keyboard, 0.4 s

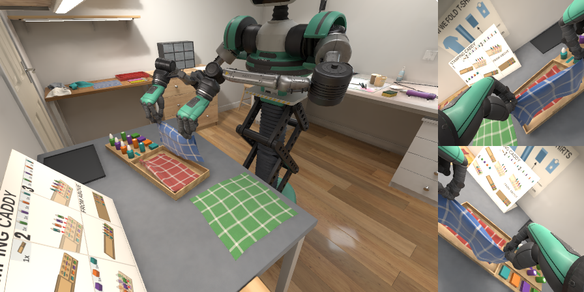R -255 336 757, 3 100 -3, -55 -1 -84, 0, tips 15 39 123, 23 46 124, 7 49 123, -10 43 56, -22 42 51. L -111 332 623, -5 100 3, 76 2 65, 0, tips 15 -48 121, 22 -52 125, 5 -51 123, -10 -43 56, -22 -42 51. Base. Camera 512, -1 52 85, 100 2 0

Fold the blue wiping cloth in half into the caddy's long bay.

R> a1 f12 L> a1 f12 w1
